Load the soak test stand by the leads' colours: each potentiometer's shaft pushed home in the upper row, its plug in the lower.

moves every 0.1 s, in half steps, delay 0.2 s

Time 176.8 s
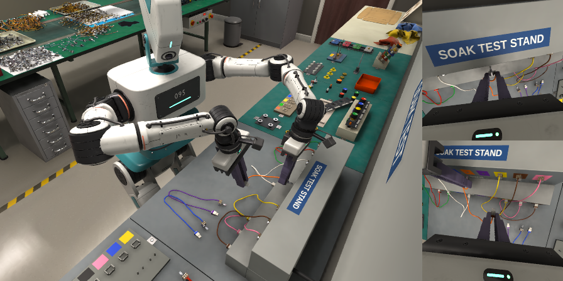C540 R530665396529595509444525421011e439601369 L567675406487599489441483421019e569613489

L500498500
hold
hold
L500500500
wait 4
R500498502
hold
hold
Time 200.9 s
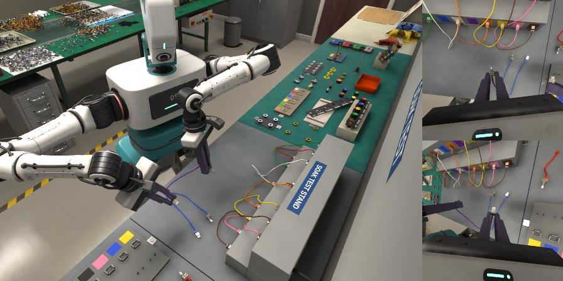C540 R475665384544585529449550430011e375620375 L501666416518598493460501408014e549591467

R594504484488500510500 L586514472502512500500
R598516480486500510500 L596528468500510500500
R596516482484500508500e608468488 L596528468500510500500
R590514484486502508500e602470498 L594528468500512500500
R580512484488502506500e592478504 L594528466498512498500
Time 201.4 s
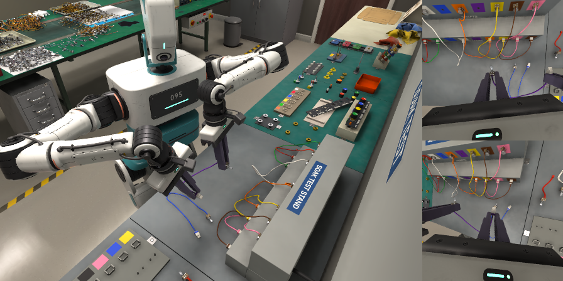C540 R498662381534592518446535424011e404609367 L522665411517598492450501413014e560598474

R562510486490500504500 L596528466498510498500
R544506490492500502500 L594526468500510498500e520524512
R522504494 L584526466498508500500e512520504
R506502498 L572524464498504500500
L556516468
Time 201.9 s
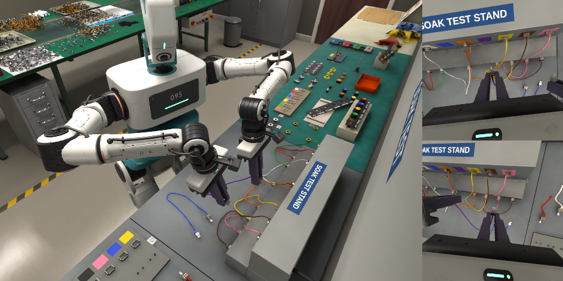C540 R516665378528595509443524421011e422606369 L548673401516598490442501419014e567606477

L538506476
L518502486
hold
R500500500 L500500500500500498500
hold
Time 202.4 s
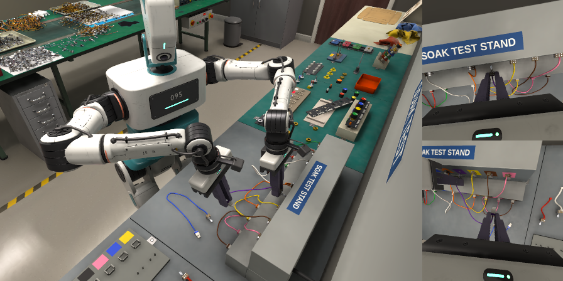C540 R516665378529595509443525421011e422606369 L559676395516598489441500419014e566609475

hold
L504498498
L506498494498500502500
L508500494
L508500494
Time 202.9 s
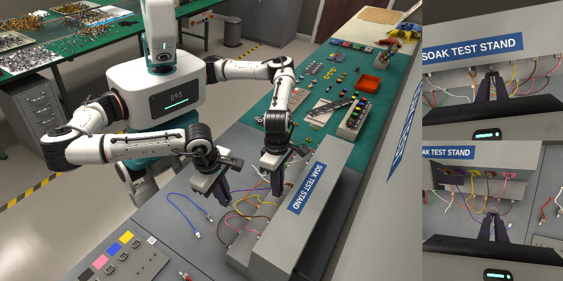C540 R516665378529595509443525421011e422606368 L559676394516598489441501419014e566609475

L510500492
L512500490
L516498488498500498500
L518496488496500496500
L524494484494500492500
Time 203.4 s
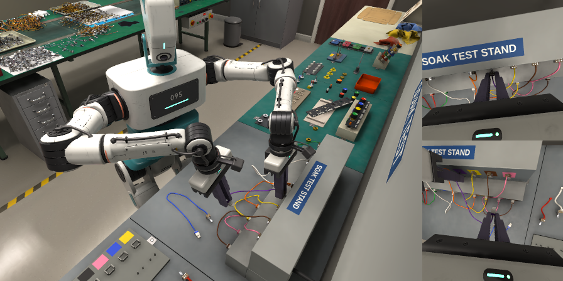C540 R516665378529595509443525421011e422606369 L562676392515598489441500419014e566610474

L530494480494500490500
L526492484494500492500
hold
L526492484
hold
